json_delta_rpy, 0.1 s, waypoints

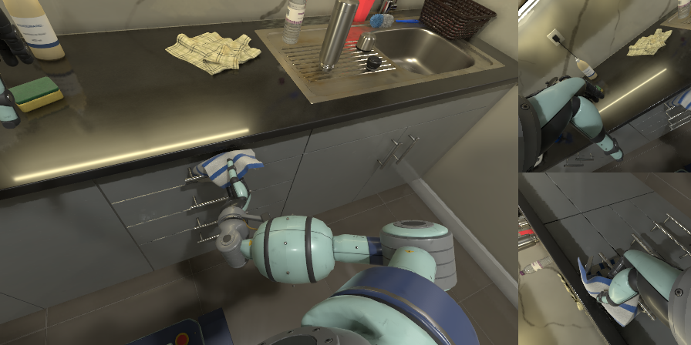R 501 -348 816, 93 -5 37, 30 -46 -84, 0, tips 14 34 126, 17 49 125, 4 48 126, -13 47 121. L 450 -61 1137, 0 0 -100, -100 0 0, 96, tips 15 12 123, 21 -106 124, 4 -106 125, -13 -107 122. Camera 110 -196 1342, 53 -31 -79, -38 -92 11

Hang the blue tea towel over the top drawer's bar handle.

{"right": {"position": {"x": 7.1, "y": 6.0, "z": -14.8}, "rotation": {"roll": 0.6, "pitch": -0.1, "yaw": 0.1}, "thumb": {"thumb_x": 3.8, "thumb_y": 29.2, "thumb_z": -11.0}, "index": {"index_x": 2.3, "index_y": -12.6, "index_z": -5.1}, "middle": {"middle_x": 0.9, "middle_y": -8.4, "middle_z": -4.6}}, "left": {"position": {"x": 0.0, "y": -0.1, "z": 0.1}}}
